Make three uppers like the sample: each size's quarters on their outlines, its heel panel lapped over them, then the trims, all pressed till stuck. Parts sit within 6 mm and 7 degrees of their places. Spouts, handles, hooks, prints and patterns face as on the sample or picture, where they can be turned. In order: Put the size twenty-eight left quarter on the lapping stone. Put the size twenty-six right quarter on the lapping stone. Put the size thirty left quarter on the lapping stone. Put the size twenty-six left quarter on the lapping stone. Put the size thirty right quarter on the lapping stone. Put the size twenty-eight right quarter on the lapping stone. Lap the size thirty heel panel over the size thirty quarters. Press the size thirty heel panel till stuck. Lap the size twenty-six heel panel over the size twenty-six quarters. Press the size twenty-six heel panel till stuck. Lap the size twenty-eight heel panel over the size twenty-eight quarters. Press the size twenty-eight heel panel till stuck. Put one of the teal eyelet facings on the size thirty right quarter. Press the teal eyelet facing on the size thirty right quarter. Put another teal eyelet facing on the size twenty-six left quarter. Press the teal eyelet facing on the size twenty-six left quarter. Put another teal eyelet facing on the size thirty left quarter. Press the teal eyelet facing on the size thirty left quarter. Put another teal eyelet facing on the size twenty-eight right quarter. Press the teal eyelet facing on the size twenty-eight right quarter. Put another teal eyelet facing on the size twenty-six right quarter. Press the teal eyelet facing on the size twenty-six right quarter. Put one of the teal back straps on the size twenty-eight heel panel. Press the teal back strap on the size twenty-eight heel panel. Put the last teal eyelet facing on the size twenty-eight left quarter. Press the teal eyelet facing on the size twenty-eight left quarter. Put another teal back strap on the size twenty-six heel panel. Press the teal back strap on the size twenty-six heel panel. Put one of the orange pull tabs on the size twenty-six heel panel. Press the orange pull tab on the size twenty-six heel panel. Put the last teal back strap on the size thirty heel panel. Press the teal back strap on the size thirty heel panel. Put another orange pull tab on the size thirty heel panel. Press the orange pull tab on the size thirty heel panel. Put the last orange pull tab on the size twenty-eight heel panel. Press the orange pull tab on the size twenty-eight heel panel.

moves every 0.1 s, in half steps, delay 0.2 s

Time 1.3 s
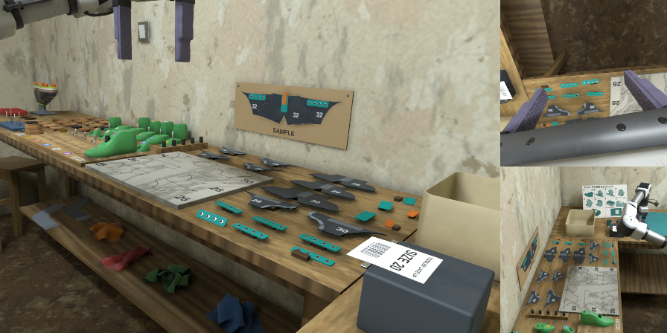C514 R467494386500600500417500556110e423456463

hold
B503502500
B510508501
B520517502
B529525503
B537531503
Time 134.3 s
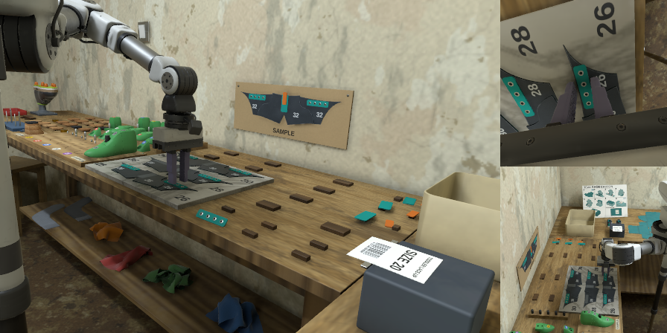C514 R461561459500600500434500425022e388466500

R500500500500500500478
hold
hold
hold
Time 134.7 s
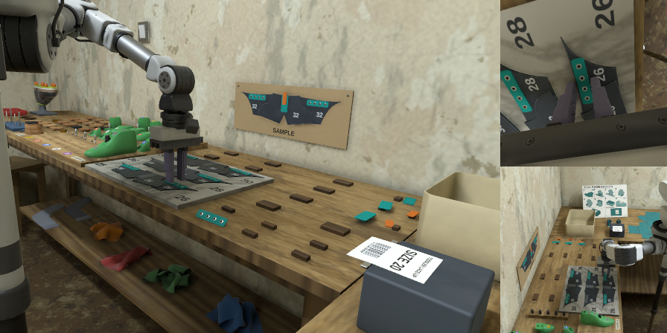C514 R461561460500600500434500425022e388466500

hold
hold
R500502500
R500510500
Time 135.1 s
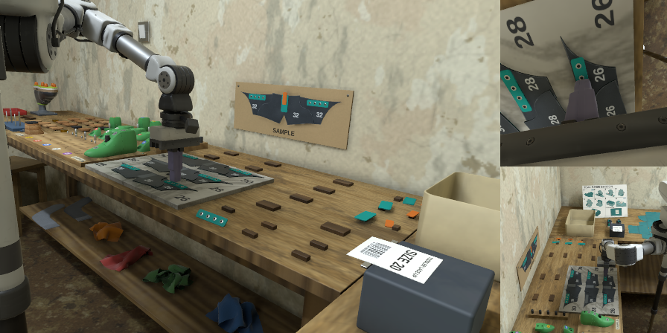C514 R461561460500600500434500425000e388466500

R500518500
R500524500
R500524500
R500526500
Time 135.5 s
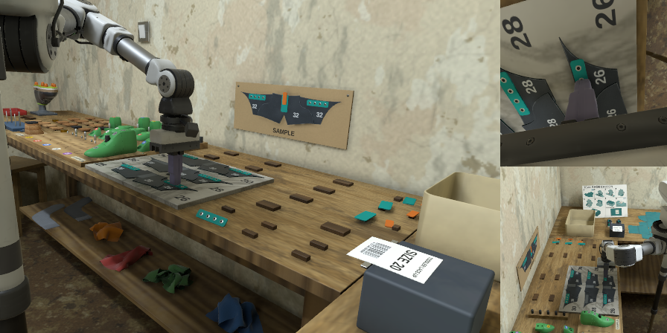C514 R461563460500600500434500425000e389468500

hold
hold
R500510500
R501492502
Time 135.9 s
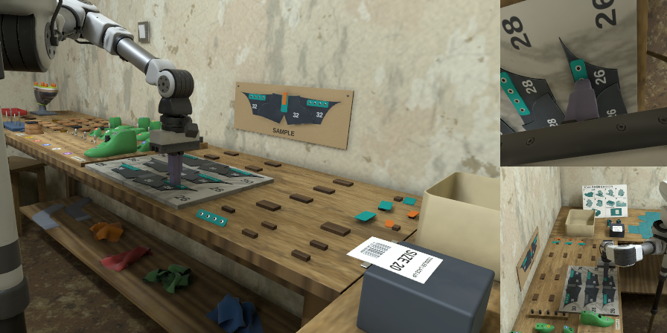C514 R461563460500600500434500425000e389468501

R501468502
R498446501e480472489
R499450498e483476490
R500464500
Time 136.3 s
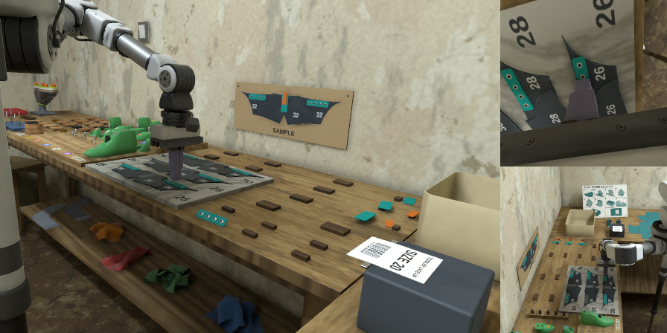C514 R461557460500600500434500425000e387464499

R500482500
hold
R500500500
hold
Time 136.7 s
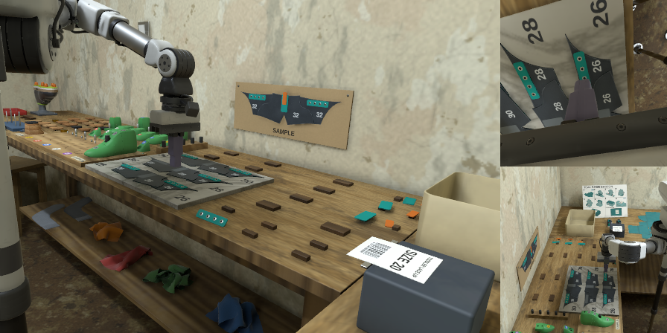C514 R461552460500600500434500425000e385462498

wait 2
R513488496
R531478492
R559484482
R586496474502500499540
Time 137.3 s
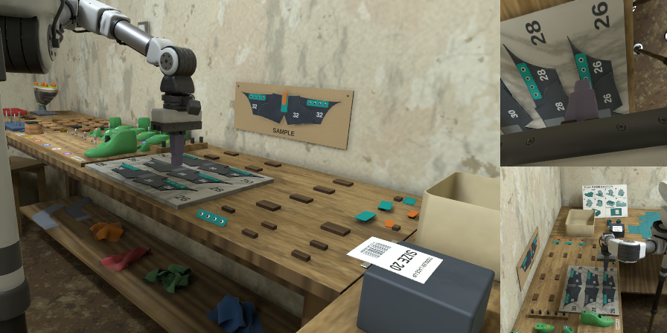C514 R464549459500600499434500425000e388461498

R604502469502500499540
R607502468500500500540
R606500469500500500540
R606500469500500500540
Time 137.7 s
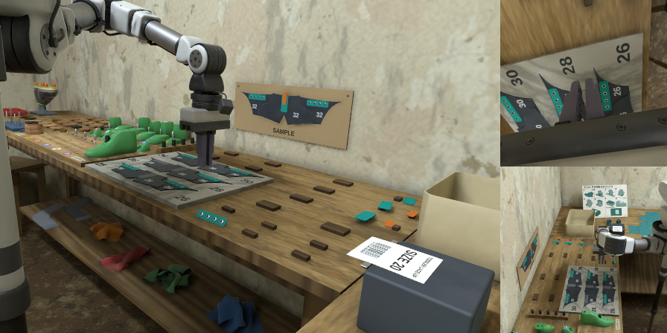C514 R485549453500600500434500425022e412463500

R606500469500500500530
R606500469
R606500469501500498500
R606500469
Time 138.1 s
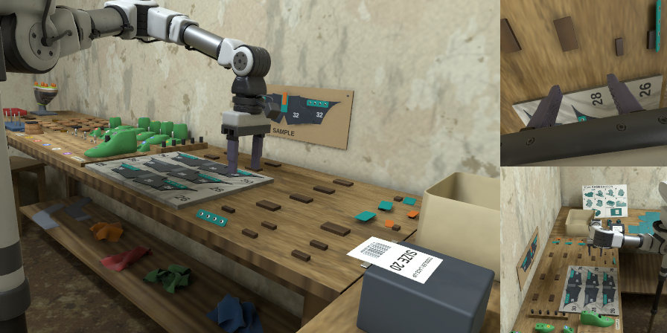C514 R508549446499600500434499425067e435467495

R607500468
R606500471
R606500471
R606500469
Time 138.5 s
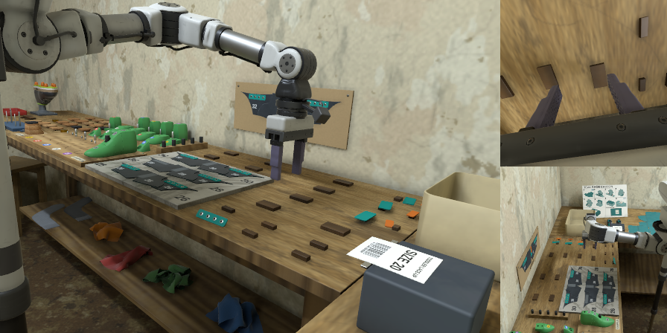C514 R531549439500600500434500425067e455471485

R607502468
R606504471
R600514472
R591524475
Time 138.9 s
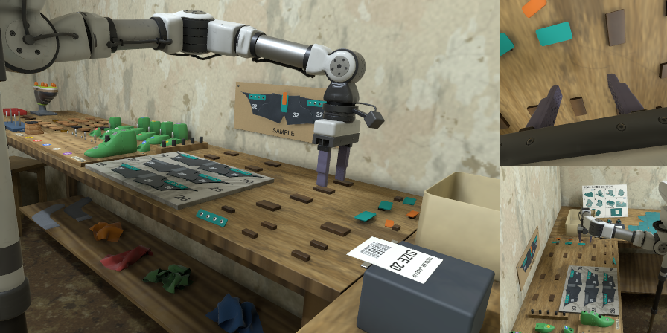C514 R554549432500600500434499425067e472477469

R558536486
R526540495
R507528502501500498500
R502510501
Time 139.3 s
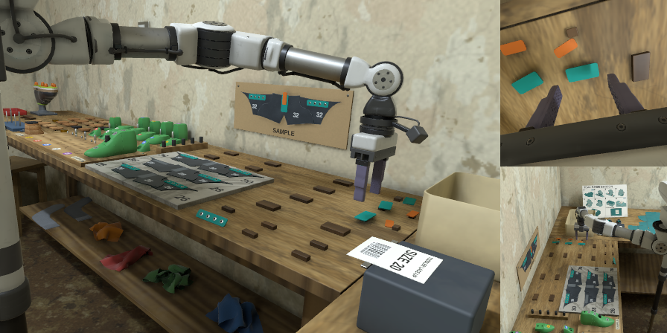C514 R567556428500600500434499425067e482484456

hold
hold
R498520501
R498538501
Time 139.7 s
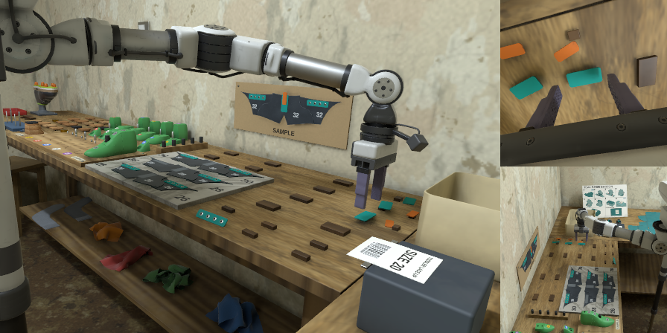C514 R567557428500600500434500425067e482485456

R498540499
R500526500
R500512500
hold
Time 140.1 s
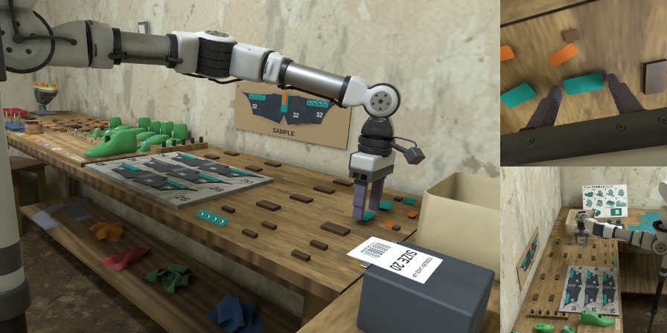C514 R567564428500600500434500425067e482488456

hold
R500500500500500500479
hold
hold
hold
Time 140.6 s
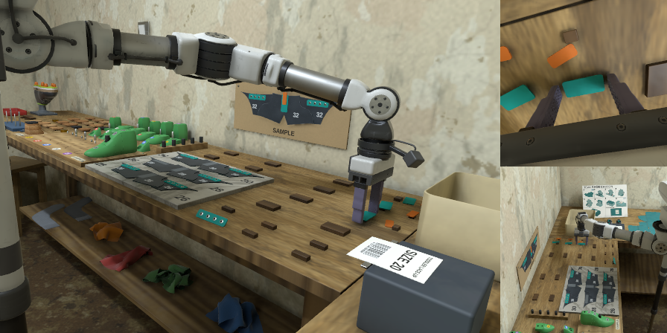C514 R567565428500600500434500425067e482489456

hold
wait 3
R500476500
R495452504
R472438518
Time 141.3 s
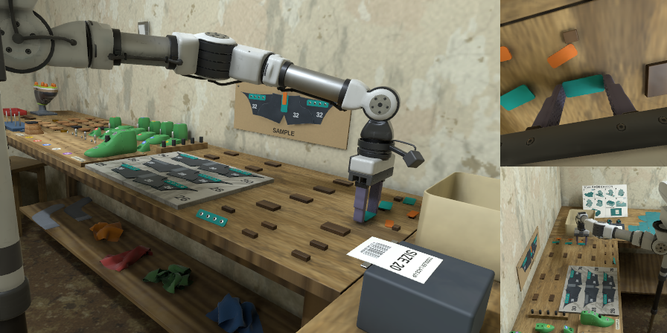C514 R567565428500600500434500425055e482488456

R443442534
R422460548
R411482554499500502500
R405496555
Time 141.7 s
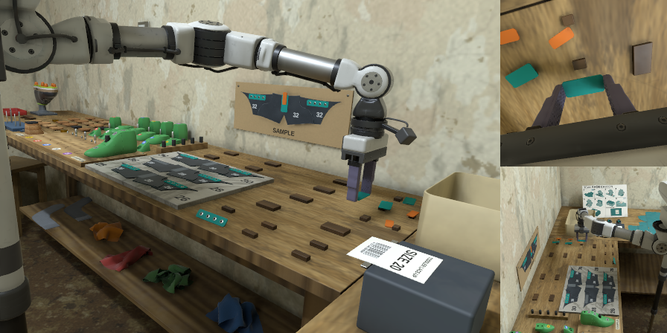C514 R559552433501600501434501425055e473479469

R406500557
R404500558
R404500558
R406500557
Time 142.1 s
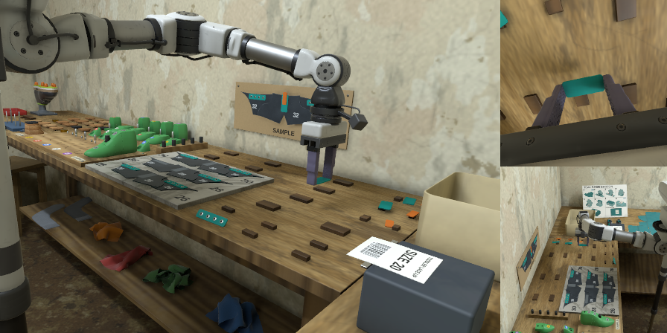C514 R539551445501600500434501425055e456474485

R406502557
R406500557
R405500555
R405500555
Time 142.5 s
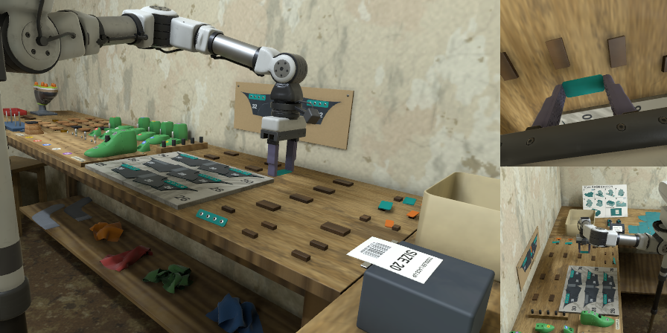C514 R521551456501600500434501425055e441471493

R406500557
R408500557
R408500557498500501500
R408500557
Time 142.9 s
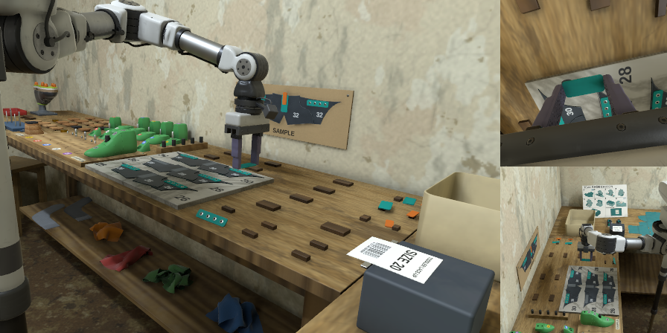C514 R498551470500600501434501425055e413467501

R406500557
R406500557
R408502557
R413510553
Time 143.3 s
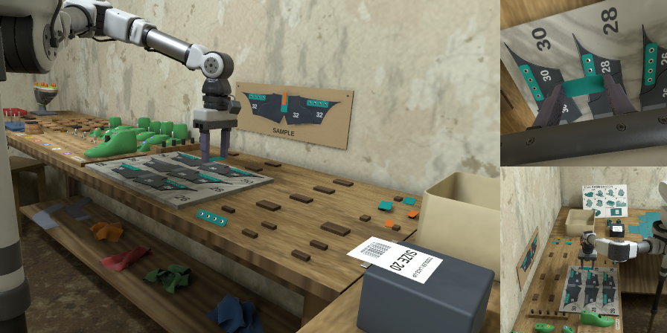C514 R477551482501600500434500425055e389465500

R420522547
R446532531
R475536515
R493526506
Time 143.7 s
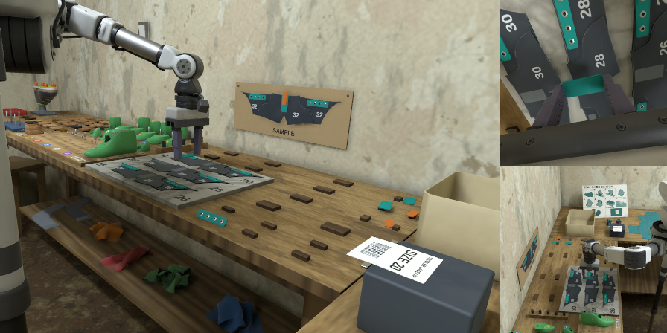C514 R459554493501600500434500425055e373466496

hold
hold
hold
R502508499
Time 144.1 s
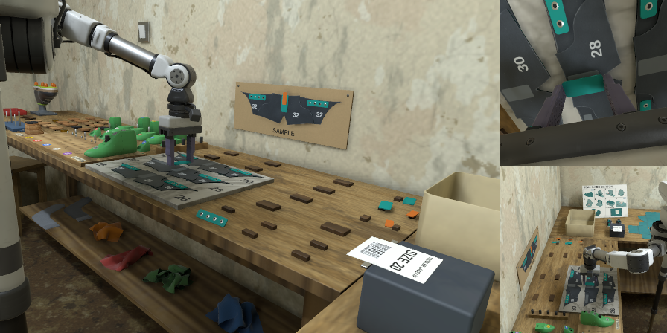C514 R458559494500600500434500425055e373468496

R501518498
R499518498
R500512500
R500506500
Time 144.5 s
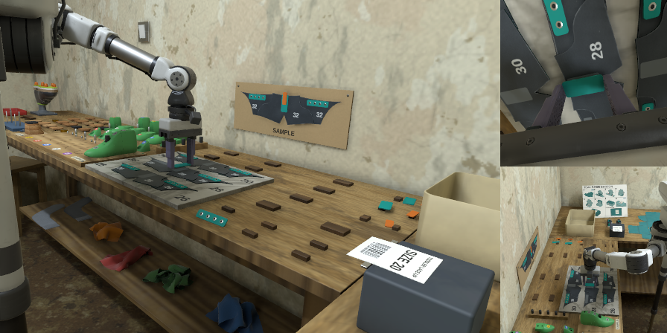C514 R458561494500600500434500425055e373470497

R500502500500500500510
R500500500500500500505
hold
hold
hold
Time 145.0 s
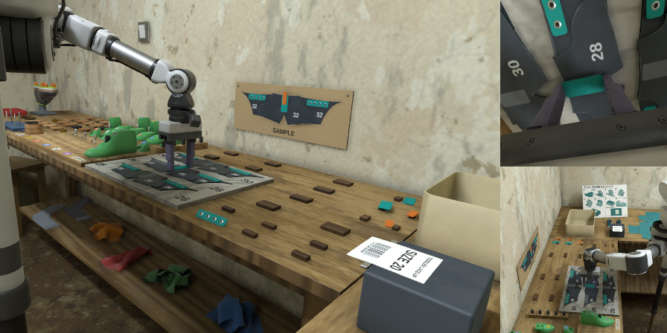C514 R458562494500600500434500425055e373470497

hold
R500498500
R500492500
R500486500
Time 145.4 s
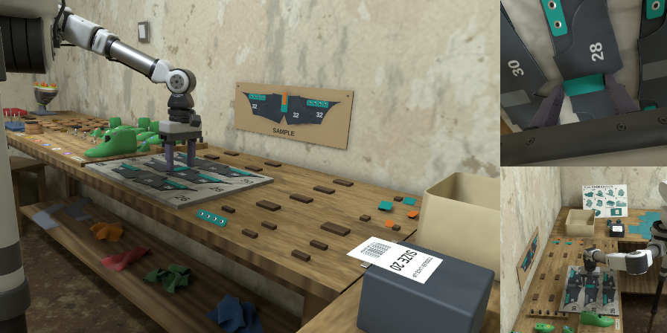C514 R458562494500600500434500425060e373470497

R500490500
hold
R500500500
R500500500500500500460
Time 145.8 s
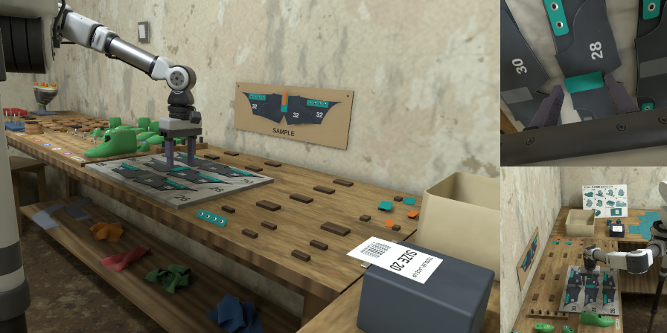C514 R458560494500600500434500425060e373469497

R500500500500500500460
R500500500500500500460
hold
R500500500500500500467
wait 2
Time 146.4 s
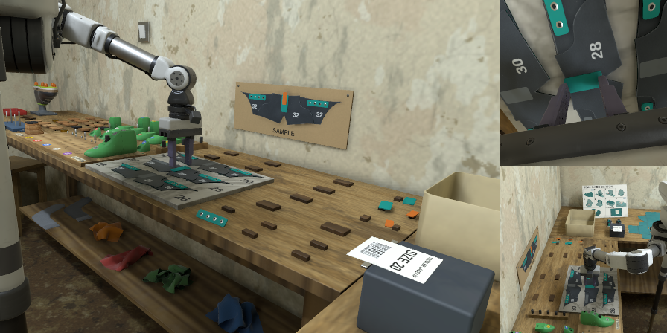C514 R458560494500600500434500425035e373469497

hold
R500506500
R500514500
R500522500
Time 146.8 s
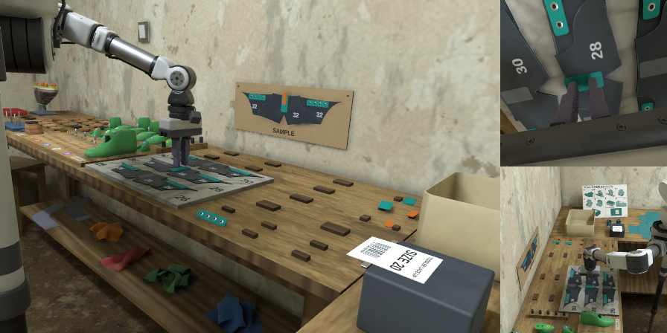C514 R458560494500600500434500425016e373469497

R500526500
R500524500
R500526500
hold
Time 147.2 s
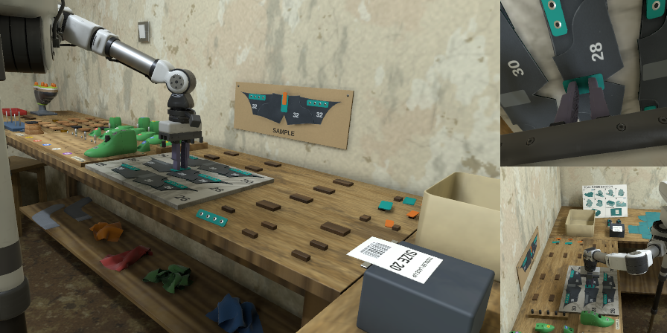C514 R458562494500600501434501425016e374470497

hold
R500500500
R503476495498496501500
R514450469500480500500
R524440437502462499540
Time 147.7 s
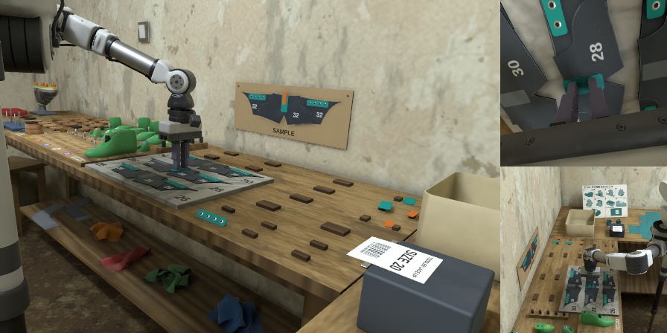C514 R458562494500600500434500425016e374470497

R534462414500448500540
R539486402500440500540
R542498395500438500540
R542500395500436500540
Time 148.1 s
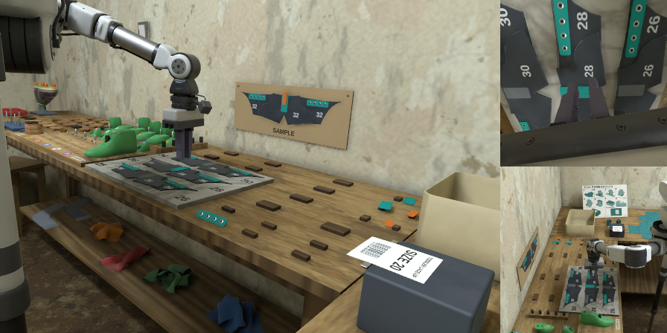C514 R464552479500600500460500408029e382462498

R542500395498434501536
R542500395498434499500
R542500395499436498500
R542500395500436500500e610528499
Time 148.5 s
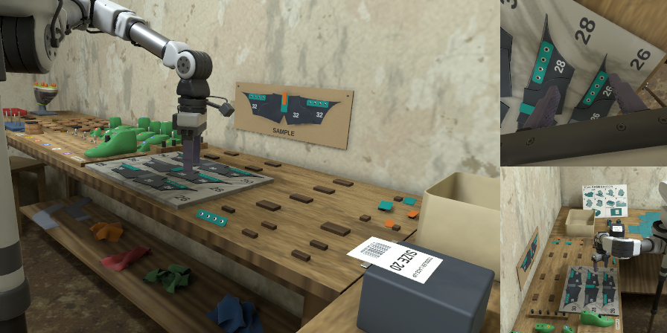C514 R473552457500600500506500400085e403461499

R542500395500436500500e612538494
R542502397500436500500
R541506400500436500500
R537512407500442500500
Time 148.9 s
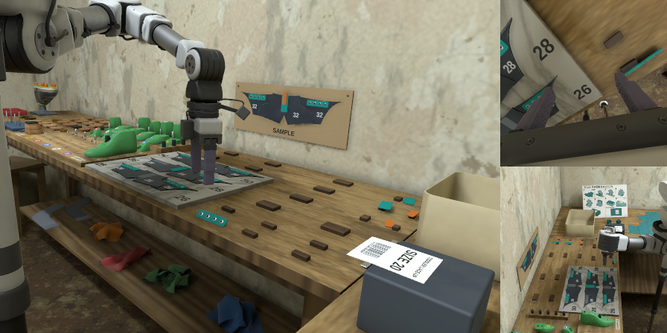C514 R481552437500600500546500411086e421465499

R524524437499460498500
R512532470498480499500
R506522490498492501500
R501508498
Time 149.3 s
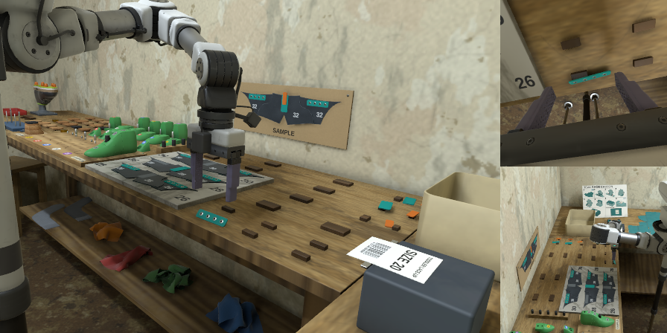C514 R488555418500600501577501436086e444468491

hold
hold
hold
R498502501507500494500
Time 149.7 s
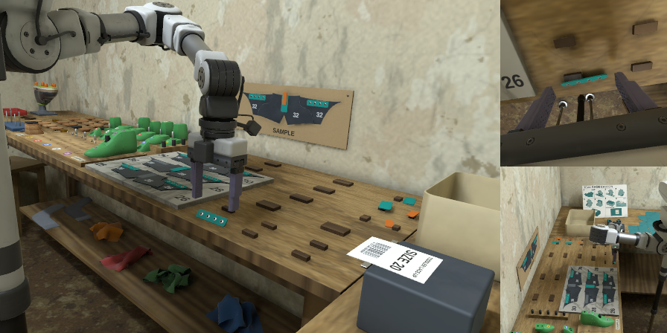C514 R489558417499600500579500439086e446470490

R498504499513500488500
R497504497519500485500
R496506495522500483500
R497506497526500480500
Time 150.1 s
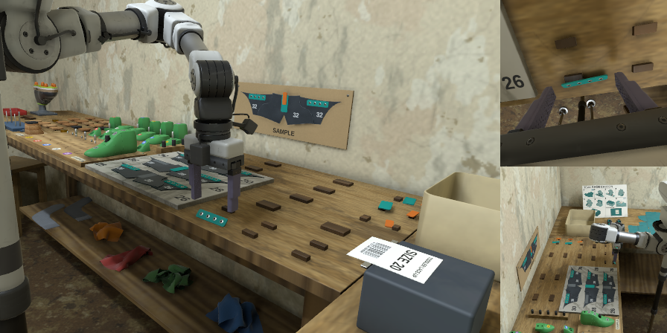C514 R488558416505600507579500439086e447468489

R497504497527500478500
R496502495529500477500
R495504495529500477500e561512450
R495504495528500480500e559534451
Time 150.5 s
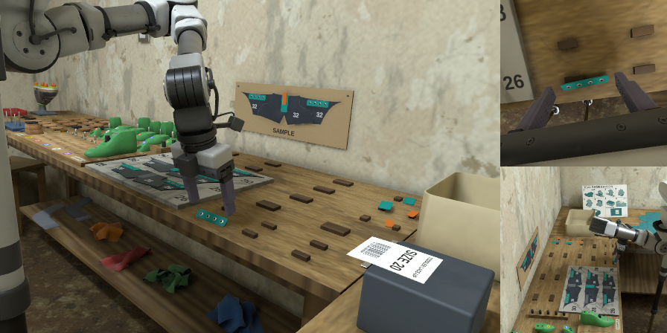C514 R488560416520595525579500439086e457464481

R495504495528500480500
R496502495527502478500
R496502495526502480500
R503510503520500484500
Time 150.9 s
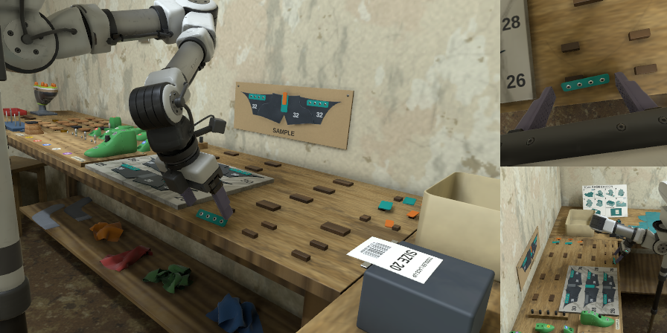C514 R487560414536581546579500438086e473469466

R510520512514500490500
R510522514
R510516512
R504508507
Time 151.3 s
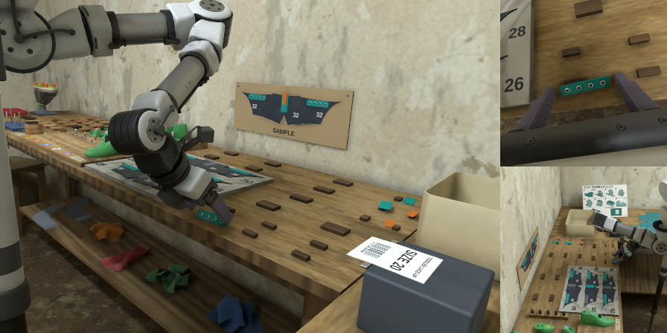C514 R488563416543572554579500438086e479473459

hold
hold
R500500500500500500479
hold
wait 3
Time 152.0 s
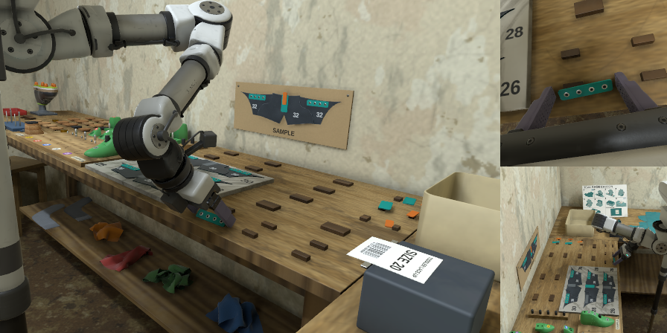C514 R489565417543572554579500438086e478473460

hold
hold
hold
R500476500
R502452506
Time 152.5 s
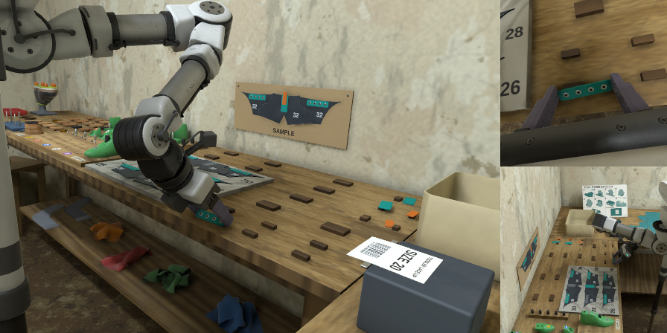C514 R489565417543572554579500438075e478473460

R506436529496500501500
R511436555495500504500e419440582
R516454581492500508500e389468607
R520480596490500509500e371502619
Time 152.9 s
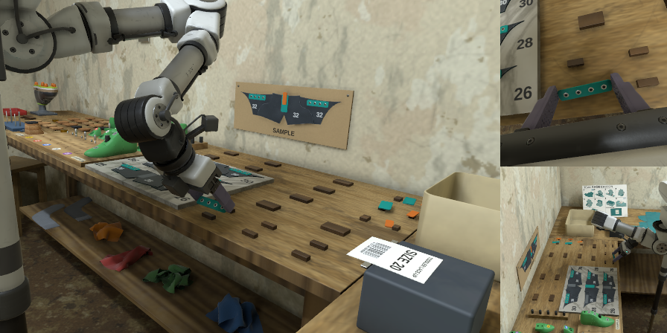C514 R489554421542574553579500438075e468463470

R522496604489500507500e365510604
R521500606489500507500e364520585
R521502606490502509500e372514564
R521502606490502509500
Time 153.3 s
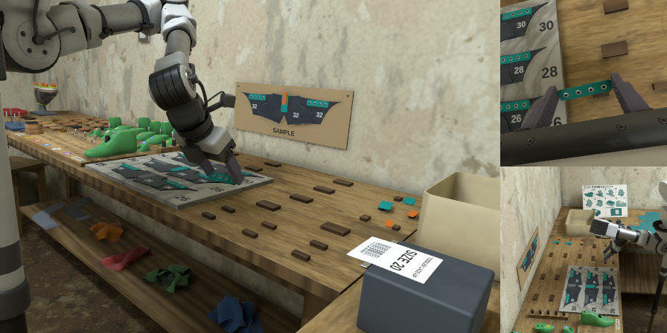C514 R494550442537580547579500438075e439464492

R519502605490500509500
R514502604490500509500
R506502606488502510500
R496502607486502510500
